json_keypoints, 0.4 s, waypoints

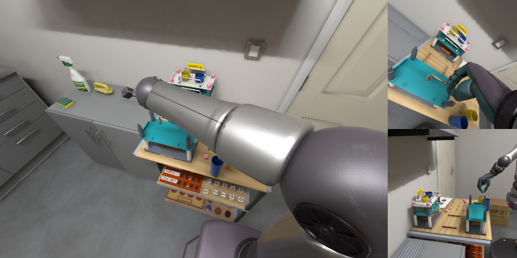R 400 371 1099, 4 0 -100, 100 0 4, 3, tips 15 38 124, 23 56 125, 6 56 125, -10 43 56, -22 42 51. Base. Camera 16 177 1517, 64 19 -75, 28 -96 0
{"arm": {"points": [395.8, 371.2, 1218.8, 388.5, 371.4, 1098.5, 411.6, 371.3, 1099.3], "thumb": [14.8, 37.5, 124.0], "index": [23.4, 55.7, 125.3], "middle": [5.7, 55.7, 125.2], "ring": [-10.1, 43.0, 55.8], "little": [-21.8, 41.8, 51.0]}, "base": [0.0, 0.0, 0.000]}

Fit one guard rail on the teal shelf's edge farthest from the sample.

{"arm": {"points": [378.4, 423.3, 1161.2, 372.6, 423.3, 1041.0, 392.6, 423.3, 1041.6], "thumb": [15.8, 47.6, 120.9], "index": [22.3, 50.1, 123.3], "middle": [6.3, 51.3, 123.7], "ring": [-10.2, 43.3, 55.6], "little": [-21.2, 40.9, 51.6]}}
